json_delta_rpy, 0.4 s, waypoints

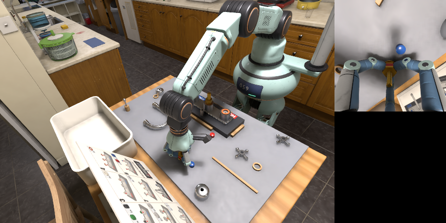R 658 90 890, 0 0 -100, 99 17 0, 20, tips 0 -19 131, 14 8 132, -16 9 132. Base. Camera 896 406 1472, -41 -63 -66, -77 62 -12

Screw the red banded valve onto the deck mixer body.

{"arm": {"position": {"x": -39.7, "y": -1.1, "z": 27.8}, "rotation": {"roll": 0.0, "pitch": -0.1, "yaw": 8.9}, "grip": 0.03, "thumb": {"thumb_x": 0.0, "thumb_y": 11.6, "thumb_z": -7.3}, "index": {"index_x": -16.6, "index_y": -9.6, "index_z": -12.6}, "middle": {"middle_x": 17.6, "middle_y": -9.5, "middle_z": -12.4}}, "base": {"forward": -0.1, "left": 0.0, "turn_left": 0.0}}
